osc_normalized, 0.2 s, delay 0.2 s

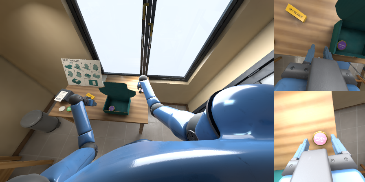R 649 -261 51, 24 -10 -97, -40 -92 0, 76. L 564 233 137, 31 -14 -94, -41 -91 0, 32. Base. Camera 99 -22 862, 54 -17 -82, -30 -95 0

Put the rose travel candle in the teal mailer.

[0.000, 0.000, -0.051, 0.000, 0.000, 0.000, -0.63, 0.000, 0.000, 0.000, 0.000, 0.000, 0.000, 0.32, 0.000, 0.000, 0.000]
